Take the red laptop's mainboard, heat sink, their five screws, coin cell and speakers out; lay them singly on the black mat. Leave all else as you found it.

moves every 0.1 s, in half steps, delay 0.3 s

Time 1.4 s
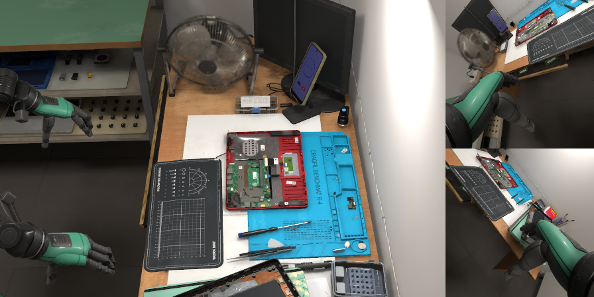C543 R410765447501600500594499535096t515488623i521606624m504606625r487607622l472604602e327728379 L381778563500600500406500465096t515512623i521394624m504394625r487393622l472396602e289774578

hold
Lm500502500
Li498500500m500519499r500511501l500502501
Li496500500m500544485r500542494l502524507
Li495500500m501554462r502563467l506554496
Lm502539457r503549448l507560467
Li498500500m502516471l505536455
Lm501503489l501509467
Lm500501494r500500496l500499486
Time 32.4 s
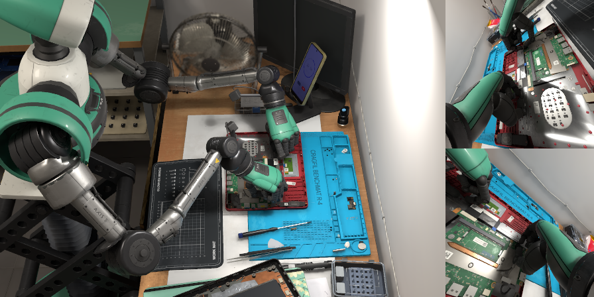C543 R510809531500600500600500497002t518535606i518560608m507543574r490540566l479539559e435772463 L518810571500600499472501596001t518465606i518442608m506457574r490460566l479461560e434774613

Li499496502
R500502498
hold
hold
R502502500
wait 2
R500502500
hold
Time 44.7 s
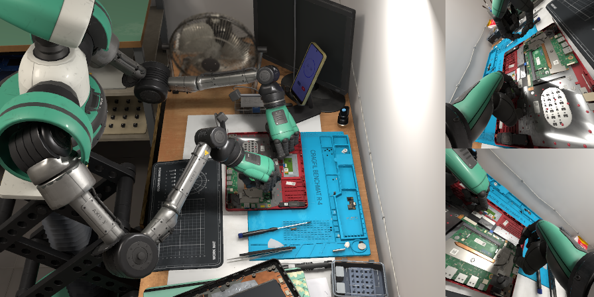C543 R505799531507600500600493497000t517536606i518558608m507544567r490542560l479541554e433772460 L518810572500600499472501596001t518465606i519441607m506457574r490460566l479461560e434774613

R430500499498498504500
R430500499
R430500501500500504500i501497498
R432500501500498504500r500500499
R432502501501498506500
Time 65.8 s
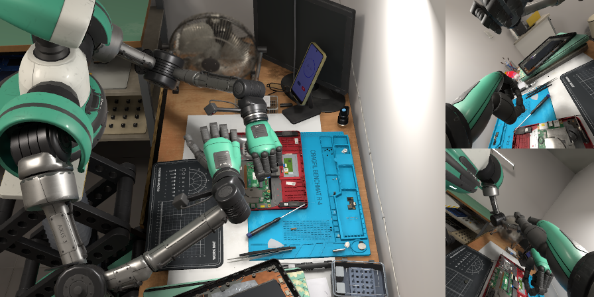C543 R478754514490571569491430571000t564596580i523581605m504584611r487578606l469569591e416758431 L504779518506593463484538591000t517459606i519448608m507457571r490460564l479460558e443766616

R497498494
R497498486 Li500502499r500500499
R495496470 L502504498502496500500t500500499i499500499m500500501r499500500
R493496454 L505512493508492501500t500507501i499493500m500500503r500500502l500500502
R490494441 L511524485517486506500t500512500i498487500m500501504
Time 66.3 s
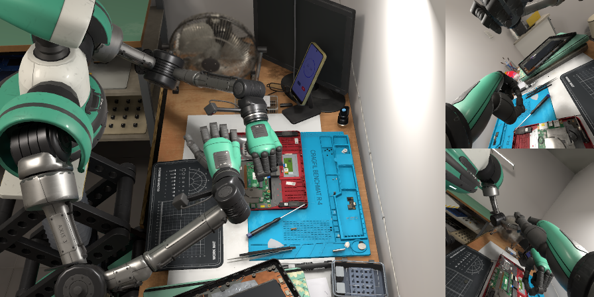C543 R478754513490571569491430571000t564596580i523581605m504584611r487578606l469569591e415758431 L504779518506593463484538591000t517459606i520448608m507457568r490459561l479460555e443766616

R489494431 L516536476523480510500t500513502i498487501m499501503r500500502
R489492431e474476477 L521546472529474511500t500508501i499492500m499500502r500500502l500500502
R490494437e478476480 L523552470531472511500t500503500m500499502r500500502
R491496453 L521552474531472509500
R495496468 L520550476527474507500t500500499r500501501l500501501
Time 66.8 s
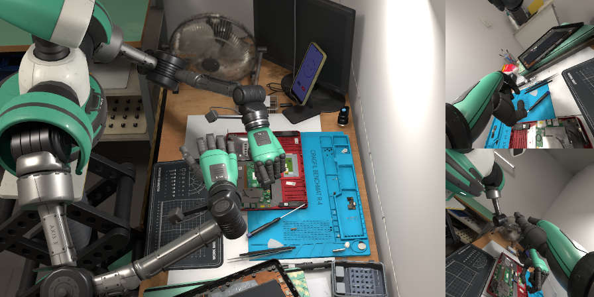C543 R476753502490571569491430571000t564596580i523581605m504584611r487578606l469569591e410755427 L506784516506596473474527593008t517470607i518436608m507457572r490459563l478460557e445764613

R496498482 L514550482519482506500r500501501
L509544489510490503500
L504534498506496499500l501500500
R500498502 L500524500
L498512500
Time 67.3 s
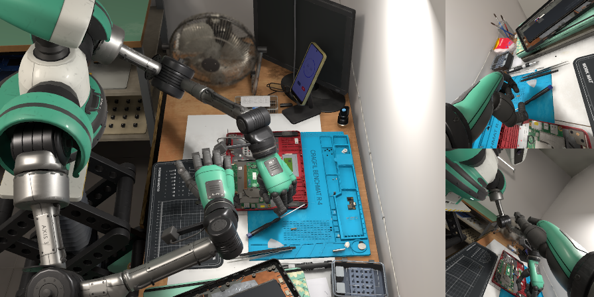C543 R474751490490571569491430571000t564596580i523581605m504584611r487578606l469569591e406752424 L511799510500600498452501588013t517473606i517433607m507457574r490460566l478461559e450761599

hold
L500500500
hold
hold
hold
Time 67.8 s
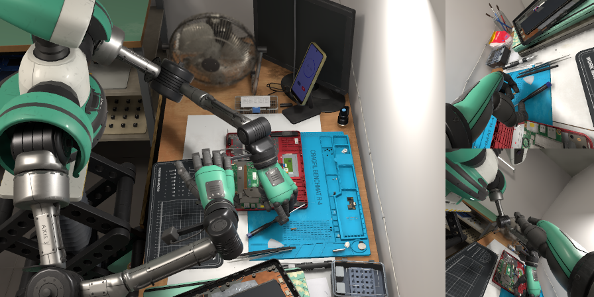C543 R474751491490571569491430571000t564596580i523581605m504584611r487578606l469569591e406752424 L511803510500600500451500587013t517473606i517433607m507457574r490460566l479461559e449762598

hold
L502504502
L504508504
L506510503
L506510501
L504510502
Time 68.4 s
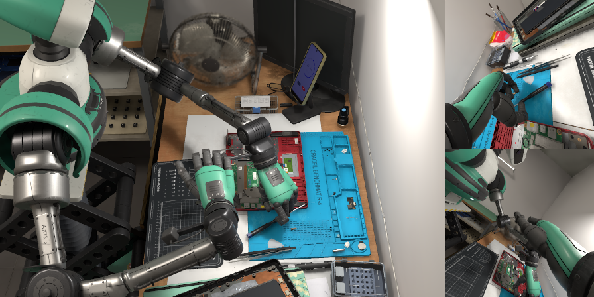C543 R474751491490571569491430571000t564596580i523581605m504584611r487578606l469569591e406752424 L512804510500600500451500587013t517473606i517433607m507457574r490460566l479461559e449762598

L502510502
L502510502
L502512502
L500512500
L500510500
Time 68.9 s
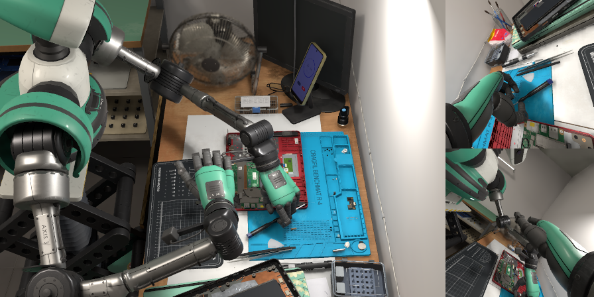C543 R474751491490571569491430571000t564596580i523581605m504584611r487578606l469569591e406752424 L513806511500600500451500587013t517473606i517433607m507457574r490460566l479461559e449762598

L500508500
L500506500
L498506500
hold
hold
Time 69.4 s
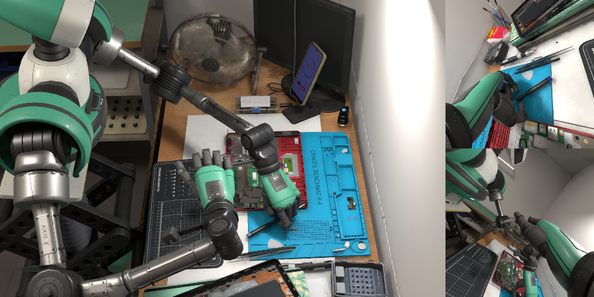C543 R474751491490571569491430571000t564596580i523581605m504584611r487578606l469569591e406752424 L513809511500600500451500587013t517473606i517433607m507457574r490460566l479461559e449763597

hold
Lt500495500i500505500
hold
Li501505500
Li500505500
Lt500499500i500505500
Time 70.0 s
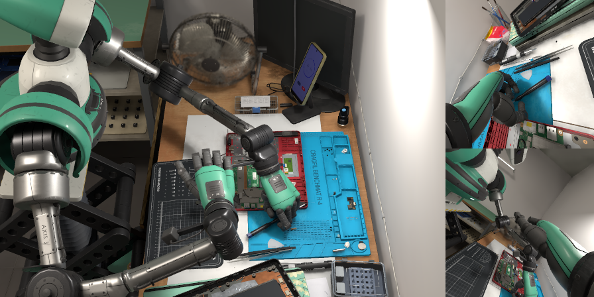C543 R474751491490571569491430571000t564596580i523581605m504584611r487578606l469569591e406752424 L513810511500600500451500587008t517469606i518436608m507457574r490460566l479461559e448763597

Lt500498500i500505500
Lt500497500i501505500
Lt500497500i501505500
Lt500501500i500501500
Lt500498498i500503498m500500499r500500499
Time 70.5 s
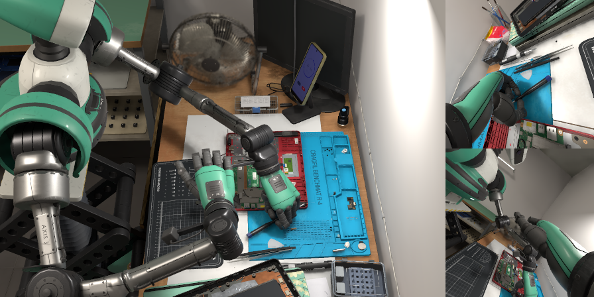C543 R474751491490571569491430571000t564596580i523581605m504584611r487578606l469569591e406752424 L513810511500600500451500587001t517466607i518443608m507457574r490460566l479461559e448763597

Lt501495496i501505496m500500497r500500497l500500497
Lt501493496i501507496
Lm500500497r500500497
Lt501493498i501507497m500500497r500500497l501499498
Lm500500497l501499498
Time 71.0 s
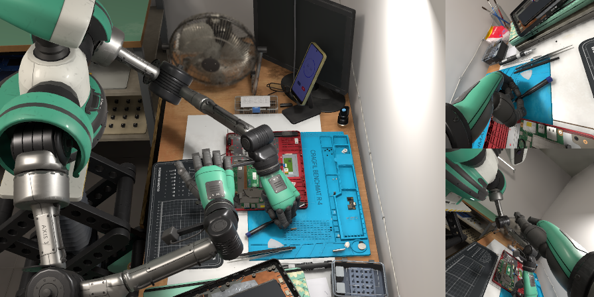C543 R475751491490571569491430571000t564596580i523581605m504584611r487578606l469569591e406752424 L513810511500600500451500587000t518465605i519445607m507456572r490460563l479460557e448763597

Lm500500497r500500497l500499498
Lt501493497m500500497l500500498
Lm500500497r500499497l500500498
hold
Lm500499497l500499498
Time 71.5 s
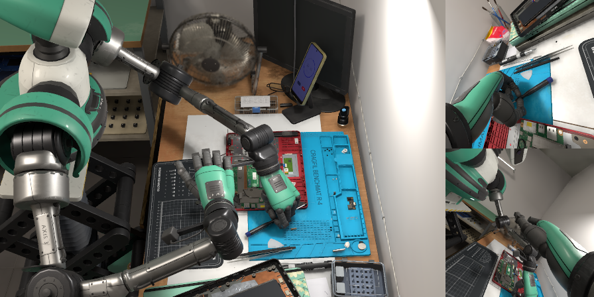C543 R474751491490571569491430571000t564596580i523581605m504584611r487578606l469569591e406752424 L513810511500600500451500587000t518465606i519445608m507456567r490460559l479459554e448763597

Lr499499499
L500498500
L500496500
L500490500r500499499
L500484500
L500474500
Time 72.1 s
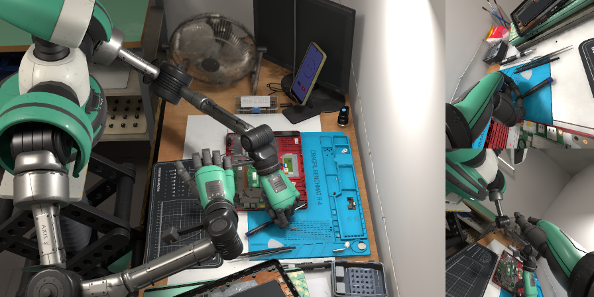C543 R474751491490571569491430571000t564596580i523581605m504584611r487578606l469569591e406752424 L513810511500600500451500587000t518465606i519445608m507455563r490458557l478458551e449763597

L500462500
R501500508 L498450502496500500500
R502500520 L495444509492504499500
R504502544500498500500 L488438517485508495500
R509502565 L480436526477514492500
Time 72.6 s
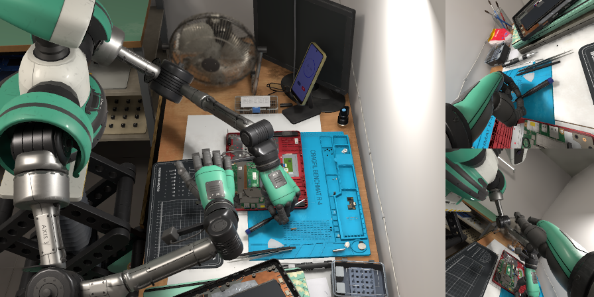C543 R475751491490571569491430571000t564596580i523581605m504584611r487578606l469569591e406752424 L513803511501600500451500587000t518465606i519445608m507455563r490458556l478458551e450762599

R510504583502496498500 L473434533469518489500
R511506591e539524526 L470434537465520487500
R507510588502498498500e535522527 L470434537463522488500
R502512578 L470434537463522488500
R498516564 L471438535463522488500i502508495
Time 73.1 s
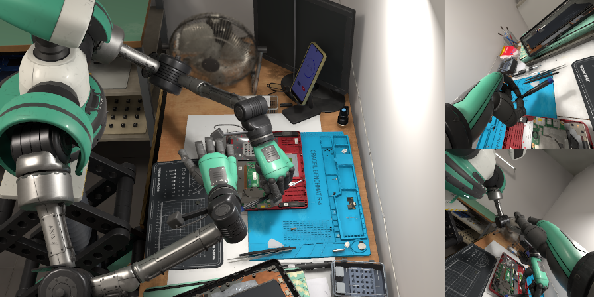C543 R476752505488571569489430570000t564596580i523581605m504584611r487578606l469569591e414757429 L509787516506598481461520590000t518465606i519445608m507455563r490458556l478458551e445765612

R495520551 L471442535465522489500
R496518537 L479454528471518491500
R496514524 L486466520479512494500
R497508512 L491482509488506497500
hold
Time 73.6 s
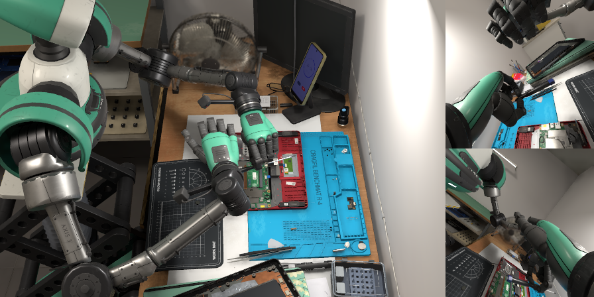C543 R476757522488571569488430570000t564596580i523581605m504584611r487578606l469569591e418762435 L501771524510586450482551584000t518465606i520445608m507455563r490458556l478458551e436768624

hold
hold
R502508504502498496500
R505520508501496492500
R507534509501494486500
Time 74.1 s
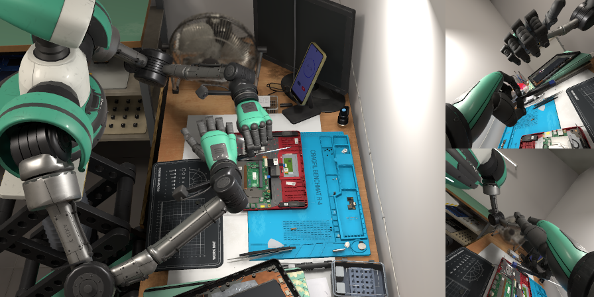C543 R476758525488571570488429570000t564596580i523581605m504584611r487578606l469569591e418762435 L500768525510582444486557581000t518465606i520445608m507455563r490458556l478458551e434769624

R507542509500494484500
R507546509501496486500
R507546507501496490500
R507544505
R506544503e499506506
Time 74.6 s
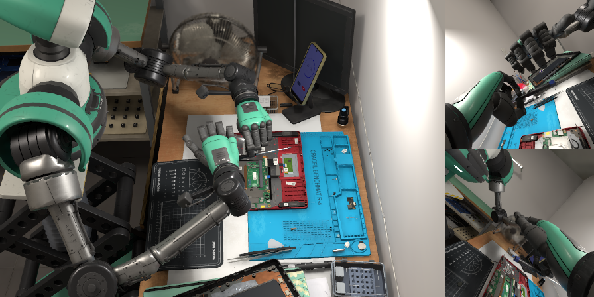C543 R478765527493571570479430569000t564596580i523581605m504584611r487578606l469569591e418766439 L500768525510582444486557581000t518465606i520445608m507455563r490458556l478458551e434769624

R506542501
R504538504
R503534506
R501526508
R501518508
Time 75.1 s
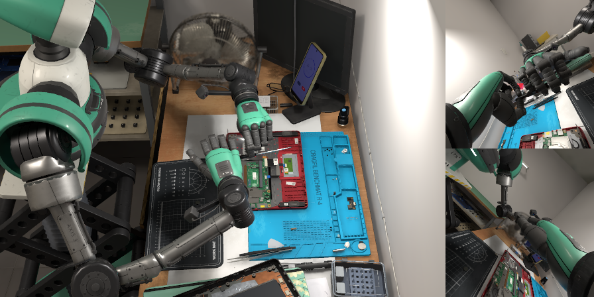C543 R479777528494571570476431568000t564596580i523581605m504584611r487578606l469569591e418768442 L500768525510582444486557581000t518465606i520445608m507455563r490458556l478458551e434769624

R501514508
hold
hold
hold
Lt502493497
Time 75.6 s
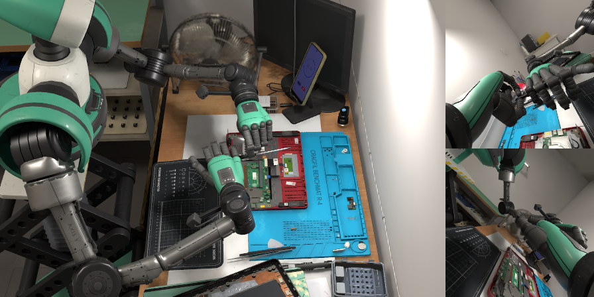C543 R480782529494571570476431568000t564596580i523581605m504584611r487578606l469569591e418770444 L500768525510582444486557581000t518465606i520445608m507455563r490458556l478458551e434769624

hold
Ri499487493m501486492r501486492l501490493
hold
Ri499488492m500487491r501488491l501490493
Ri500490491m500489490r500490490l501492492
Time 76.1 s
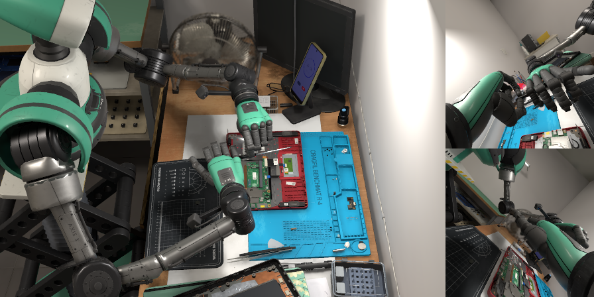C543 R480783529494571570476431568000t564596580i523577603m505579609r487574604l469565589e418770444 L500768525510582444486557581000t518465606i520446608m507455563r490458556l478458551e434769624

Ri500491491m500490490r500491490l501493491
Ri500492490m500491489r500492489l501494491
Ri500494490m500493489r500494489l500496491
Ri500494490m500494488r500494489l500500501
Ri500494489m500493488r500494488l500501503
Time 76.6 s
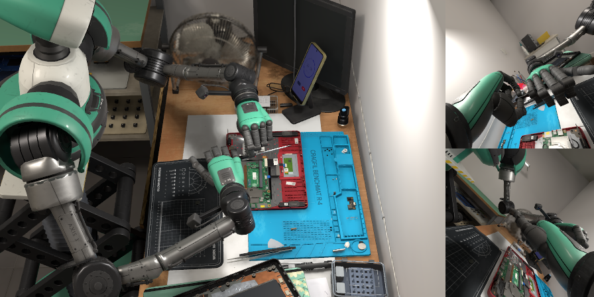C543 R480783529494571570476431568000t564596580i522558587m505559592r488555587l470551575e418770444 L500768525510582444486557581000t518465606i520446608m507455563r490458556l478458551e434769624

Ri500494489m500494488r500494488
Ri500499498m500498497r500499497l500500499
Rt499501500i500501500m500501500r500501500
Rt498501499i500500499m500500499r500500499
Rt496502499i500500498m500500498r500500499l500499498
